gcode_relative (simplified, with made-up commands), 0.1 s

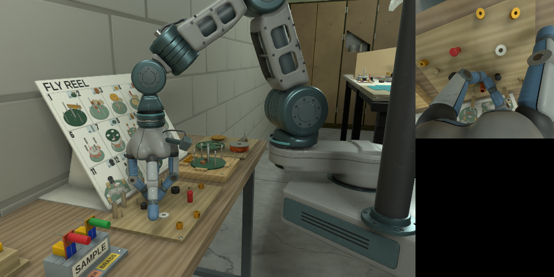R 341 398 23, 0 0 -100, 51 86 0, 0, tips 0 -7 157, 122 0 140, 0 9 157, -122 0 140. Base. Camera -233 713 317, 75 -62 -25, -64 -77 -1

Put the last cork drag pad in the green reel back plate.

G91 G1 X0.5 Y-1.0 Z6.1 A0.0 B0.0 C0.3 S0.0
M100 (thumb) 0.0 1.4 -0.8
M100 (index) -2.1 0.0 0.8
M100 (middle) 0.0 -1.2 -0.8
M100 (ring) 2.1 0.0 1.4
